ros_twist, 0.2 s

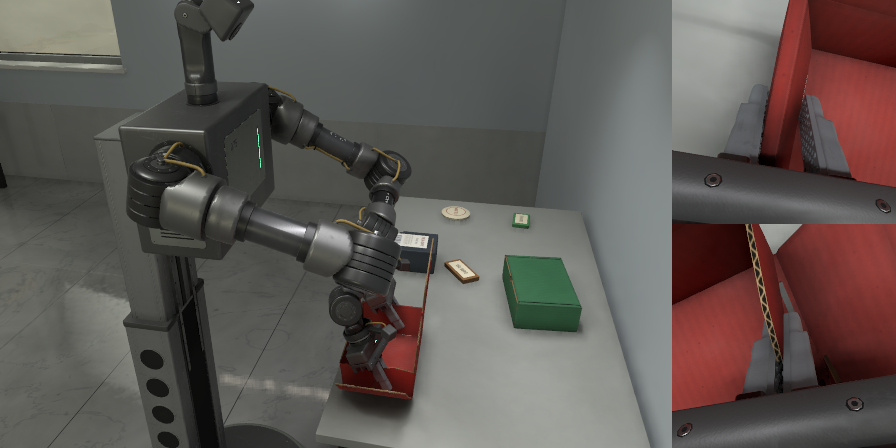R 457 -106 22, 47 -11 -88, -22 -98 1, 2. L 460 109 39, 51 2 -86, -1 -100 -3, 25. Base. Camera 566 -1096 935, -19 87 -46, 98 21 -2

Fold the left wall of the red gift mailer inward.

right_twist: {linear: {x: 0.000, y: 0.000, z: 0.000}, angular: {x: 0.00, y: 0.00, z: 0.00}}
right_gripper: {position: 0.000}
left_twist: {linear: {x: 0.002, y: 0.027, z: 0.006}, angular: {x: 0.05, y: -0.01, z: 0.02}}
left_gripper: {position: 0.015}
cmd_vel: {linear: {x: 0.000, y: 0.000}, angular: {z: 0.00}}
